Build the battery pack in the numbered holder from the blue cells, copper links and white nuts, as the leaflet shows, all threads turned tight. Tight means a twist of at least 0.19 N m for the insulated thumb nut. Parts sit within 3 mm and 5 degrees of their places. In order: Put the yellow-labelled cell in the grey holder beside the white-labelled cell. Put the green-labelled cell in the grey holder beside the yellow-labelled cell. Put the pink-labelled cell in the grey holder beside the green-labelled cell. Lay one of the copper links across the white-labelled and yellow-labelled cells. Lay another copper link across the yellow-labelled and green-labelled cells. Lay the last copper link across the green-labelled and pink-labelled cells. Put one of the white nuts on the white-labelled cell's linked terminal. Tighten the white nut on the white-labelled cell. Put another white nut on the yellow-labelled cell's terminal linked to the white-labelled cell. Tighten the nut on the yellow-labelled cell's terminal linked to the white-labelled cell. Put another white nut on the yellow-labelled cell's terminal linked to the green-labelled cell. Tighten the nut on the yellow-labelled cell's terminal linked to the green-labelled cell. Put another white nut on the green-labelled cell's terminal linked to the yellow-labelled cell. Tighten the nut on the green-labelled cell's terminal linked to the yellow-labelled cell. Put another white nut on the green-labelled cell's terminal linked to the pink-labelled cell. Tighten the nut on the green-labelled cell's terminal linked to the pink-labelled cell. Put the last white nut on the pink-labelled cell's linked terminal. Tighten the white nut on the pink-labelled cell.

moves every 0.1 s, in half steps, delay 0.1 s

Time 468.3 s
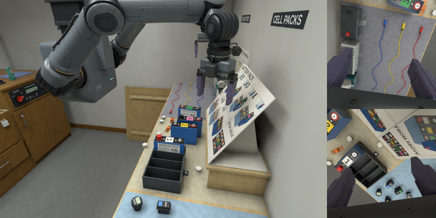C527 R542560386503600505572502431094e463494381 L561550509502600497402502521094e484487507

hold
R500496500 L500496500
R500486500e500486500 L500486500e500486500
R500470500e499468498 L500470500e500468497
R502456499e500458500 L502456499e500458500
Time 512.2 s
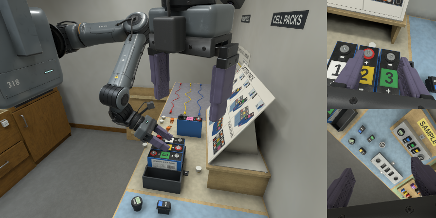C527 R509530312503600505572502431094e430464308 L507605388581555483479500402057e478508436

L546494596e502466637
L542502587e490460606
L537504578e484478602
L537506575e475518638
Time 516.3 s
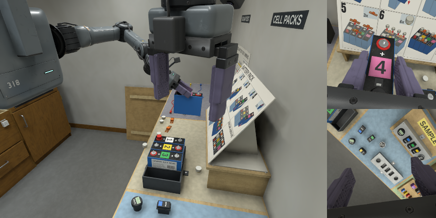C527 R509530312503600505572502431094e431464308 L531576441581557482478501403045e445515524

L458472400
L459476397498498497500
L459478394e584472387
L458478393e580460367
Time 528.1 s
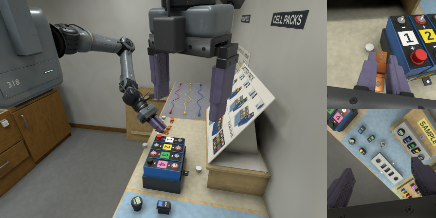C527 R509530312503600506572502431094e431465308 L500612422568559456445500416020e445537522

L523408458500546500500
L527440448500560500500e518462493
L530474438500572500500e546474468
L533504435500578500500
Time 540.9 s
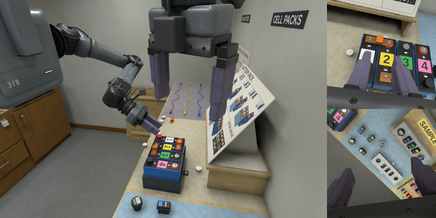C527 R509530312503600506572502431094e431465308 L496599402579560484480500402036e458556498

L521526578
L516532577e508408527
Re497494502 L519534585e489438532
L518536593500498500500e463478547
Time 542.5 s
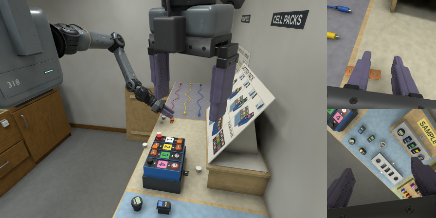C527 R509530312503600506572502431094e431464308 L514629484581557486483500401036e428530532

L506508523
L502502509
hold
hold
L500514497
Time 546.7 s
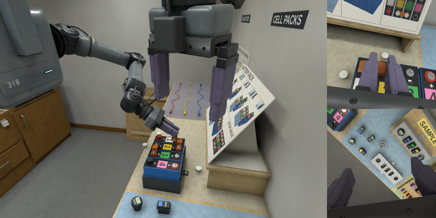C527 R509530312503600505572502431094e431464308 L513601390581556483480500402017e464558486

L495514401
L496528431
L500534464500502500500
L501524489
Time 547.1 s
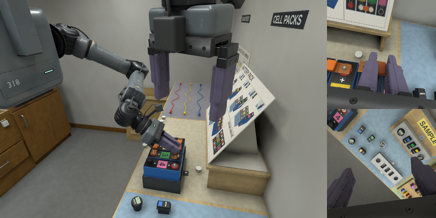C527 R509530312503600505572501431094e431464308 L513604373581556483479500402017e467560472

hold
L498502501
hold
hold
L498500501
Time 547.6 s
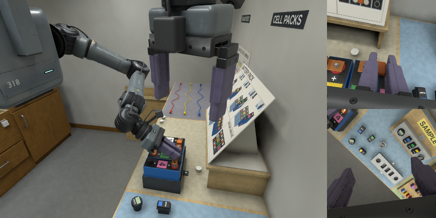C527 R509530312503600505572502431094e431464308 L513607372581556482478500402017e468559470

L500504503
L500506503
L500508500
L500510500
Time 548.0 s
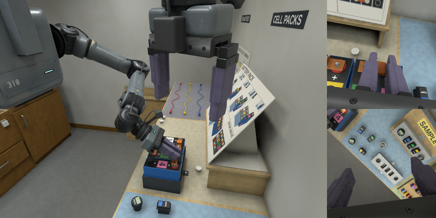C527 R509530312503600505572502431094e431464308 L513608372581556482478500402017e469558470

L500510500
L500510500
L500508500
hold
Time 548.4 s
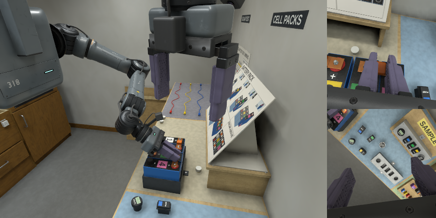C527 R509530312503600505572502431094e431464308 L513610372581556482478500402017e469557469

hold
hold
L500500500500500500510
L500500500500500500505
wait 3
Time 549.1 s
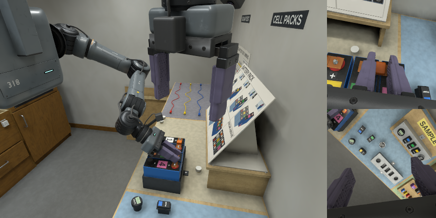C527 R509530312503600505572502431094e431464308 L513611372581556482478500402024e469557469

hold
L500500500
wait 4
L500480500498496501500
L501462502493494503509
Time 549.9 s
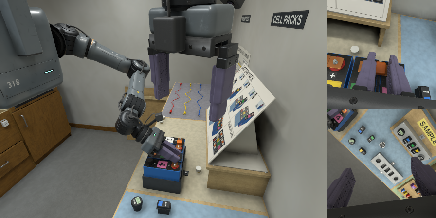C527 R509530312503600505572502431094e431464308 L513611372581556482478500402022e469557469

L505464503482486509500
L509472505473478517500
L511482507463470522500
L513488510460464524500
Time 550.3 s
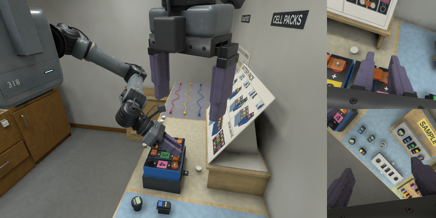C527 R509530312503600505572502431094e431464308 L514603372578560483489486402031e463567471

L516490510454456526500
L519496511450448530500
L521500514447440532500
L521504514448436534500
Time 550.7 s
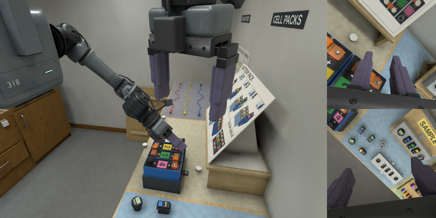C527 R509530312503600505572502431094e431464308 L517602375570570485526455415031e449583466

L522506515448430534500
L521506514448426534500
L521508514452422533500
L520508515458420534500
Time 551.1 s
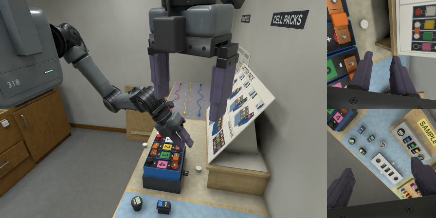C527 R509530312503600505572502431094e431464308 L522603378557581487574443464031e438591452

L520506515461420531500
L518508513465422530500
L520510512468422528500
L520514512473420527500
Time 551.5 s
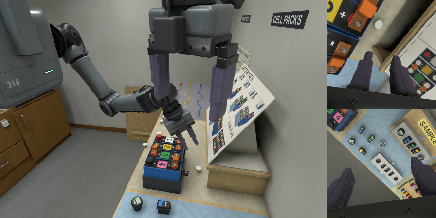C527 R509530312503600505572502431094e431464308 L526605381542590491587463531031e439589441

L518520513476420527500
L518526513480420526500
L517540512483422524500
L516552513486428521500
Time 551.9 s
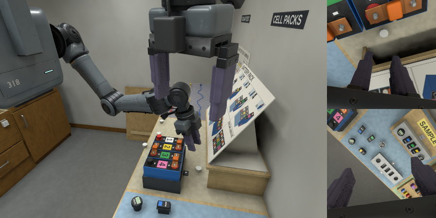C527 R509530312503600505572502431094e431464308 L530610384527596494557489582031e444584434

L509556508491450515500
L505550503498476507500
L501530502500492503500
L500510500500498500500
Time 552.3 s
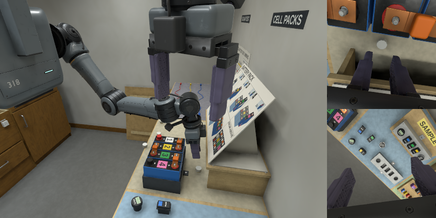C527 R509530312503600505572502431094e431464308 L532621386518598496522500598031e446582430

hold
hold
hold
hold
L501512502
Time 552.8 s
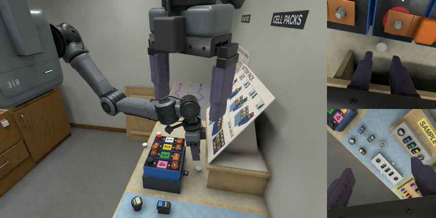C527 R509530312503600505572502431094e431464308 L532622386518598496521500598031e445582429

L503526500
L503532500
L503530500
L502532499
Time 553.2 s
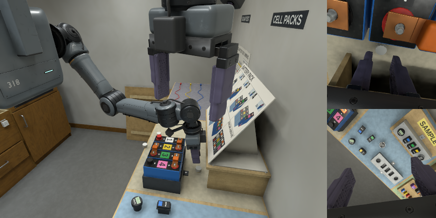C527 R509530312503600505572502431094e431464308 L533627386517598496521500598031e445582429

L502532499
L500532500
L500530500
L500530500
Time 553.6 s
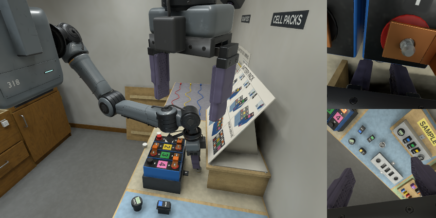C527 R509530312503600505572502431094e431464308 L533634386517598496521500598031e444582427

L500526500
L500516500e495498491
hold
hold
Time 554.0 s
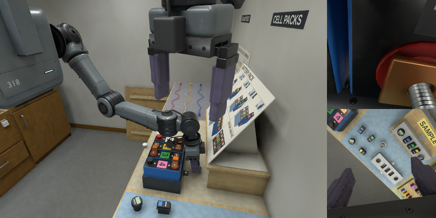C527 R509530312503600505572502431094e431464308 L533639386517598496521500598031e443582426

L498498501500500500486
L500500500
hold
hold
